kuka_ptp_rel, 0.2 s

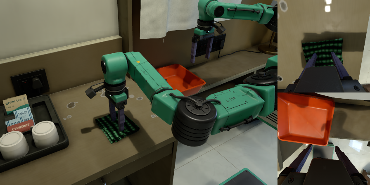R joints 109 10 -89 81 108 -98 72, 475 27 180, 0 0 -100, 0 -100 0, 80. L joints 73 96 -66 101 93 -96 -83, 367 509 95, 1 0 -100, -100 -2 -1, 50. Torso joints 546. Camera -213 770 644, 71 -43 -56, -52 -85 0

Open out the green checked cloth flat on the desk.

R: PTP_REL {A1 -0.03, A2 0.00, A3 -0.01, A4 -0.05, A5 -0.02, A6 0.01, A7 -0.06}
L: PTP_REL {A1 -0.34, A2 4.26, A3 -0.23, A4 2.93, A5 1.33, A6 0.53, A7 -1.71}
L: GRIP(50.0)
